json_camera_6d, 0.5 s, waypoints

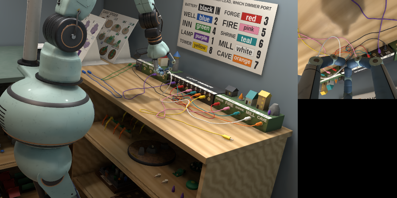R 64 -113 1524, 24 84 48, 40 -54 74, 7, tips 0 -14 133, 6 4 129, -11 8 133. Base. Camera 539, 11 -93 -34
{"arm": {"position": [0.064, -0.113, 1.524], "rotation": [-0.884, -0.017, 0.468, 0.402, -0.541, 0.739], "gripper": 0.007, "thumb": [0.000, -0.014, 0.133], "index": [0.006, 0.004, 0.129], "middle": [-0.011, 0.008, 0.133]}, "base": [0.000, 0.000, 0.000]}

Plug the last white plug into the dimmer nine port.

{"arm": {"position": [0.084, -0.104, 1.520], "rotation": [-0.718, -0.211, 0.664, 0.644, -0.563, 0.517], "gripper": 0.000, "thumb": [0.000, -0.010, 0.130], "index": [0.007, 0.005, 0.130], "middle": [-0.008, 0.002, 0.129]}, "base": [0.000, 0.000, 0.000]}
